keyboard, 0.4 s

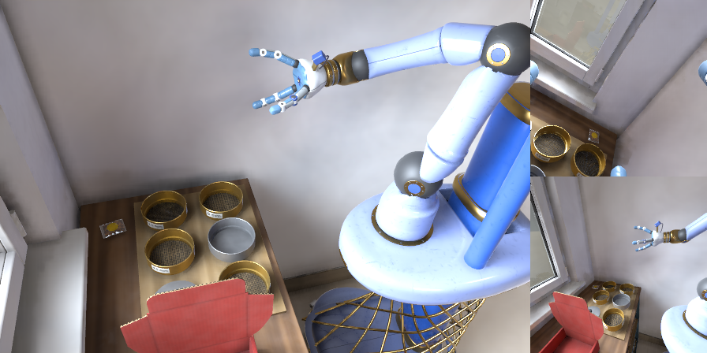R 7 532 866, -94 7 -34, -35 -3 94, 142, tips 0 -82 147, 71 41 147, -71 41 147. Base. Camera 1005, 2 68 73, 100 -2 0

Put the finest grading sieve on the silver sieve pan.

> a14 f14 w3 k1 e2 l3 B 0 0 -0.1
